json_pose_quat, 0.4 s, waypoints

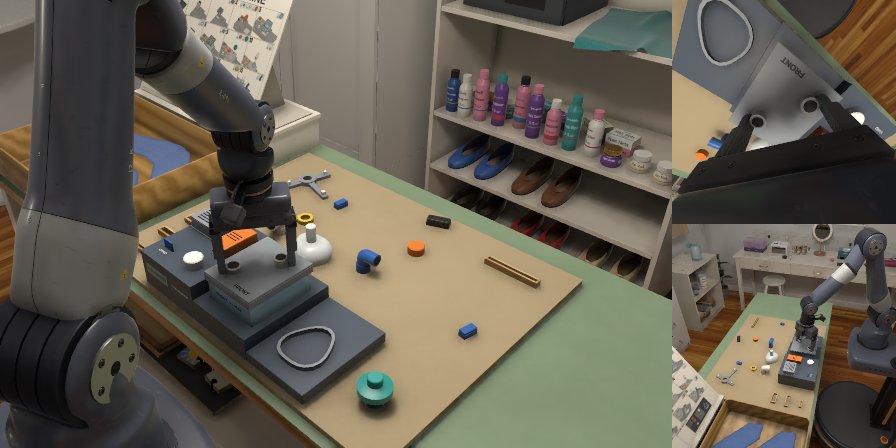R 401 151 117, 0 0 -100, -82 58 0, 93. Base. Camera -73 -506 716, 58 59 -56, 71 -71 -2
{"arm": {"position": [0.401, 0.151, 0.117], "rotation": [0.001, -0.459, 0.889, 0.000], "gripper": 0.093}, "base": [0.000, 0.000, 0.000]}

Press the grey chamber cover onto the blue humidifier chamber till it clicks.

{"arm": {"position": [0.401, 0.150, 0.117], "rotation": [0.000, -0.458, 0.889, 0.000], "gripper": 0.108}, "base": [0.000, 0.001, 0.000]}
